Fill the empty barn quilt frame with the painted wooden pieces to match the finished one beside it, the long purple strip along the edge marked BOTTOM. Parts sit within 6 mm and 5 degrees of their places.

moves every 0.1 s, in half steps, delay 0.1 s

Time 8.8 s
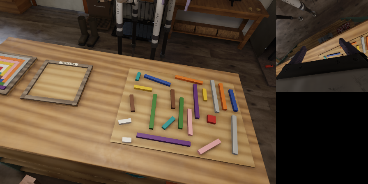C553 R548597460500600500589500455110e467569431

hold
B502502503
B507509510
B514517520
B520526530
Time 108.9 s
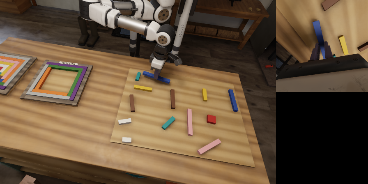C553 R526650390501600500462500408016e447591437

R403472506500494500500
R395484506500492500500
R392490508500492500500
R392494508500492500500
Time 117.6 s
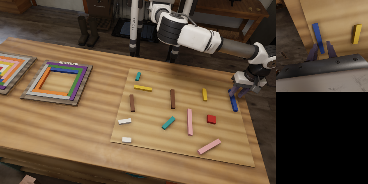C553 R622651363499600500401499514030e534582380

hold
hold
hold
R498506499
R498514499
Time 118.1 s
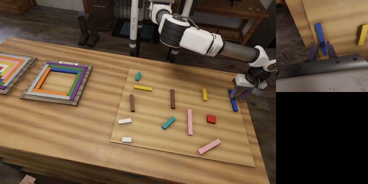C553 R623653363500600500401500513030e534583380

R498518499500502500500
R498516499
R500514500
R500510500
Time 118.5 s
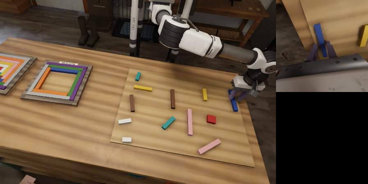C553 R622656363500600500401500514030e534584379

hold
hold
R500500500500500500478
hold
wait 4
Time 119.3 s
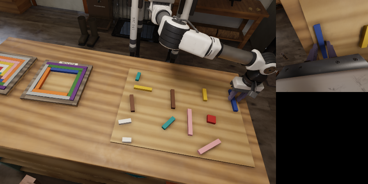C553 R622657363500600500401500514030e534584379

hold
hold
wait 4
R500484500
R496466501
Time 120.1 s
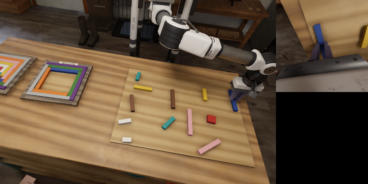C553 R622657363500600500401500514016e534584379

R470452502
R439452504
R409460506
R394474508500498500500
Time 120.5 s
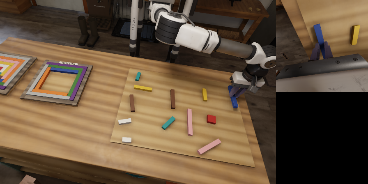C553 R614648363500600499401500514016e522578382

R388484508
R386490508499500502500
R385494510499500502500e391512532
R385498510e389534534
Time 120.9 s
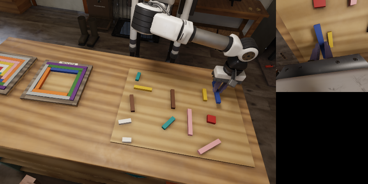C553 R591645365500600499401500514016e500575388

R386500508500500500500e393526543
R386500506e400508555
R386498508498500501500e403502565
R386500508e408506570
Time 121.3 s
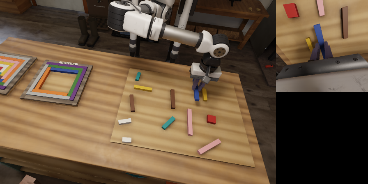C553 R567645367500600499401500513016e478579399

R386500508e415504576
R386500508500498500500
R385498510
R386498508
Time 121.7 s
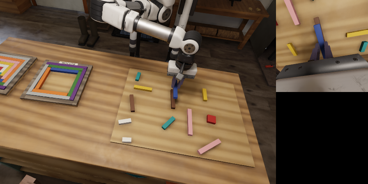C553 R543644368500600497401501513016e461581416

R386500508499500502500
R386500508
R386500508498500501500
R386500508
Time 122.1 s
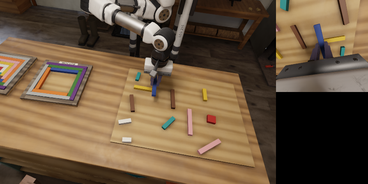C553 R519644370500600497401500512016e450583435

R386500508
R386498508
R388498508
R388500508e487500571
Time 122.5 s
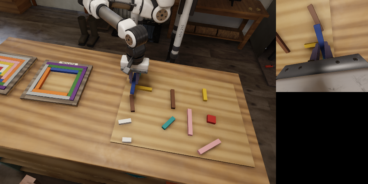C553 R495644372500600496401500512016e444586452

R386500508498498501500
R386500508
R386500508
R386500508
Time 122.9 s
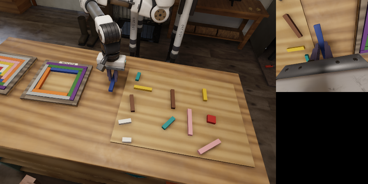C553 R471644374500600495401500511016e442587464

R386500508
R388502508498500499500
R388506508
R388510508
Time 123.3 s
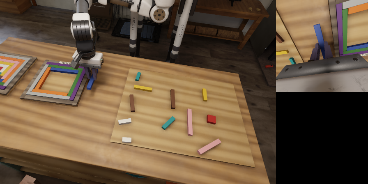C553 R447644375500600495401501511016e442590470

R396514509
R411518507498500501500
R439522504
R465522501499500502500
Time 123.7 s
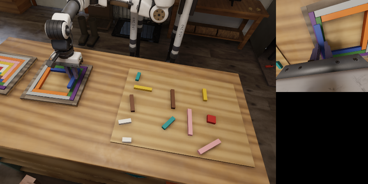C553 R427648377500600494401501511016e441593470

R485516500
hold
hold
hold
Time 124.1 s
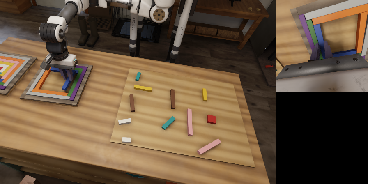C553 R424650377499600494401500511016e441594470

hold
R504502499
R506504500
R506506500
R504506501
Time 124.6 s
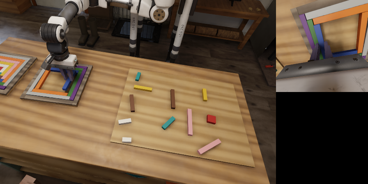C553 R425651377499600494401500511016e441594470

R502508501
R499508502
R499508502
R499510502502500501500
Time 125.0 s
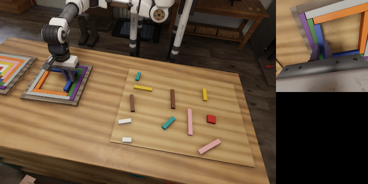C553 R425652377499600494401500511016e441595471

R502510501504500501500
R502510501506500500506
R500508500508500500500
R499508498509500498500
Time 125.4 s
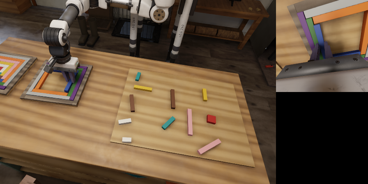C553 R425654377499600497401500511016e441595468

hold
R502502499502500501510
R502500501500500500504
hold
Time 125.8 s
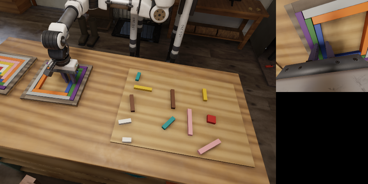C553 R425655377499600501401499511026e441595467

hold
hold
hold
R504484499
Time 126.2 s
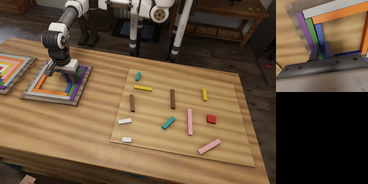C553 R425655377500600501401500511020e441595467

R514466495500500500510
R539456488
R568460477
R593468470
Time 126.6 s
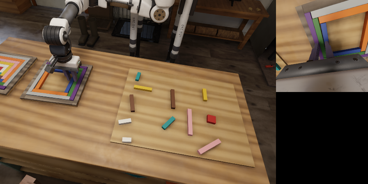C553 R433648375500600500401500511020e442591465

R605478465500502500500
R610488464
R612494462e505496452
R612498462
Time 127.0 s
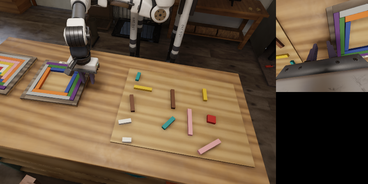C553 R456645367500600500401500512030e443587457

R612500462500502500500
R612500462
R612502462
R612502462
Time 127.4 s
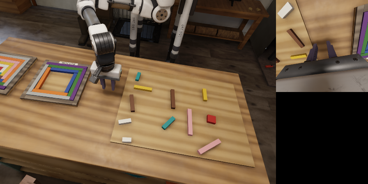C553 R479645359499600500401499513030e446586444

R612502462
R612500462
R612500462501502498500
R612500462
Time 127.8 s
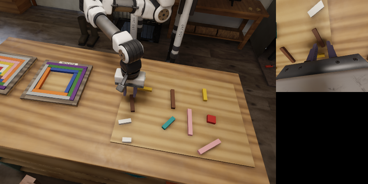C553 R503645352500600500401500514030e452584427

R610502462
R610502462e553504419
R612502462e559506421
R612502462498502499500e567502423
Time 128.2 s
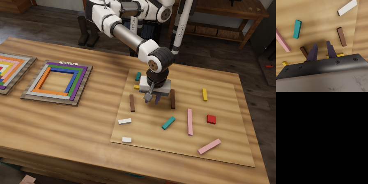C553 R526645344500600501401500514030e464584410

R611504464e572502427
R612508464
R610514464500500500500
R601520466
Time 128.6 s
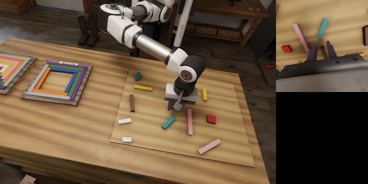C553 R549647336500600500401500515030e480585395

R587524470500502500500
R559528481
R534528489
R512518495
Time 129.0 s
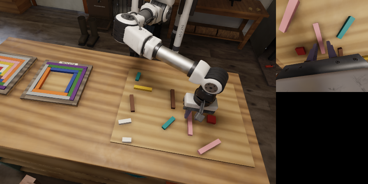C553 R563652332500600500401499516030e491588388

R502506499
hold
hold
R500508500
R500514500
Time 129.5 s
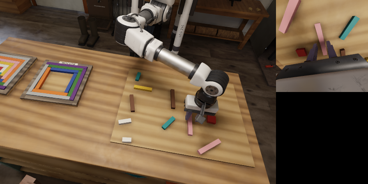C553 R563653332500600500401500516030e492589388

R500518500
R500516500
R500514500
R500510500
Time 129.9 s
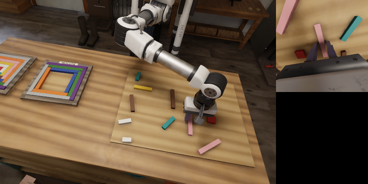C553 R563657332500600500401500516030e491590387

R500506500
hold
R500500500500498500478
hold
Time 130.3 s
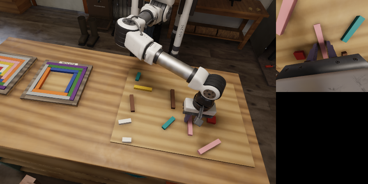C553 R563658332500600500401500516030e492591387

hold
hold
hold
hold
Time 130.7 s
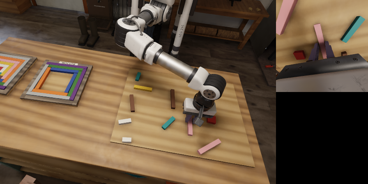C553 R563658332500600500401500515016e492591387

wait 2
R500484500
R495466503500502500500
R471452507500508500500
R442452513501516498500
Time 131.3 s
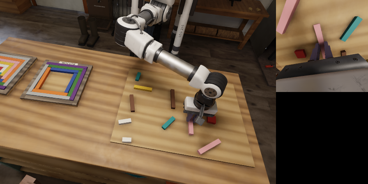C553 R562653332500600500401500516016e490588389

R414460518501524498500
R400474524502530499500
R392484524502532501500
R389490525502532501500
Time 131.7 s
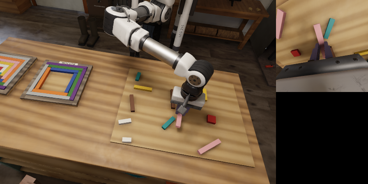C553 R544646336501600500406501534016e475583400

R389494525502530501500
R391498526502530501500e439500564
R392498524502532501500
R390500523502532499500
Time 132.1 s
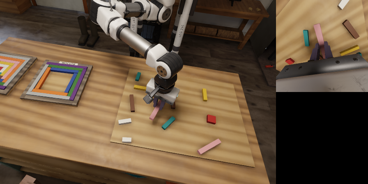C553 R521645341501600501416500554016e462582413

R389500525502530499500
R389500525502530501500
R392498524502532501500
R392498524502532501500
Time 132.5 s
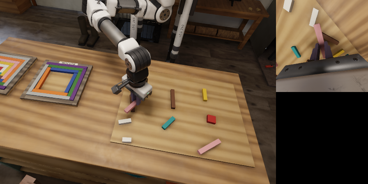C553 R498645346502600502430500571016e453582427

R389500525500532500500
R389500525500530500500
R390500523501530498500
R392500524502532499500
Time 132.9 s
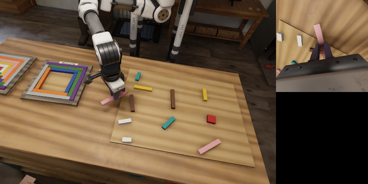C553 R475644351503600502448500585016e448582439

R390500523502532501500
R392500524500530500500
R392500524500530500500
R390500523501532498500e491514526
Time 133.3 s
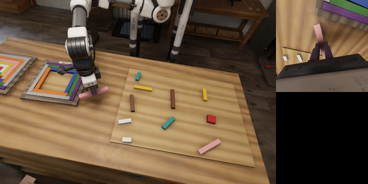C553 R452644356504600501468500595016e446583447

R390502524501532498500
R389504525501532498500
R392506524500530500500
R392510524500530500500
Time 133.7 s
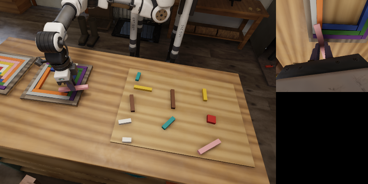C553 R429645361506600500491500600016e444586450

R401516520500528500500
R416520518500524500500
R442522513502514501500
R467522507
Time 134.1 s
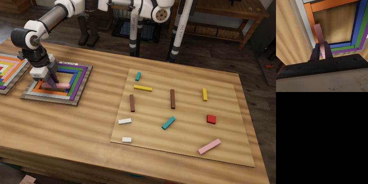C553 R409648366507600499510500600016e444590448

R487516503499502502500
hold
R500500500
hold
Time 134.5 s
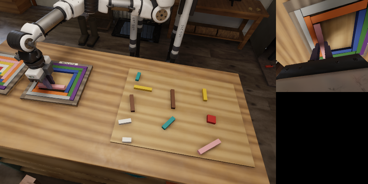C553 R407650367506600499511500599016e444591448

hold
hold
R501500496
R502502494502500501500
R501504496
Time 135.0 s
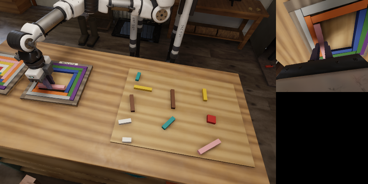C553 R407651366506600500511500599016e444591447

R499506498
R494508500
R492508500
R489510501
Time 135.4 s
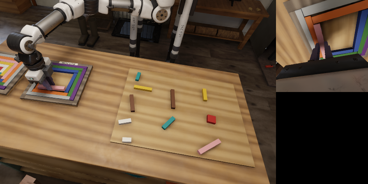C553 R406652366506600500511499599016e444592447

R491510502499500502500
R494510500501500504500
R498508499500500506506
R501508498500500508500
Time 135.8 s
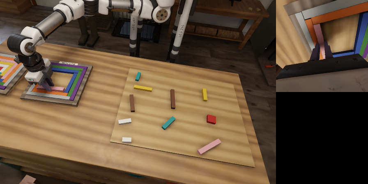C553 R405654365503600500511499599016e444592447

R502508501500500508500
R501504498501500504500
R501502498501500502510
R501500498500500500504
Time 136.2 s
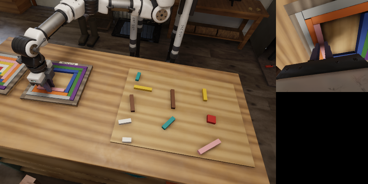C553 R405655365499600500511500599026e444592447

hold
hold
hold
hold
